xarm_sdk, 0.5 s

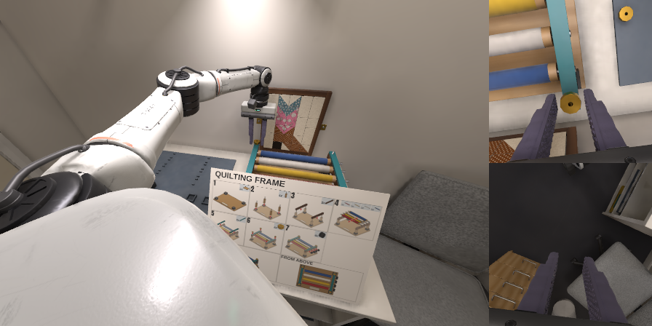R 320 -361 323, 0 0 -100, 61 79 0, 34. L 570 487 161, 0 0 -100, -59 80 0, 37. Base. Head 49 40. Camera 126 64 551, 50 58 -64, 75 -66 0
right.set_servo_cartesian([320.1, -360.6, 323.4, 179.7, 0.1, 142.1])
right.set_gripper_position(227)
left.set_servo_cartesian([569.6, 487.0, 160.7, -179.9, -0.2, -143.5])
left.set_gripper_position(247)
base.move(0.0, 0.0, 0.0)
head.move(48.8, 40.1)

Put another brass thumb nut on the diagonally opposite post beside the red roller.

left.set_servo_cartesian([532.5, 490.6, 197.9, -180.0, -2.9, -144.0])
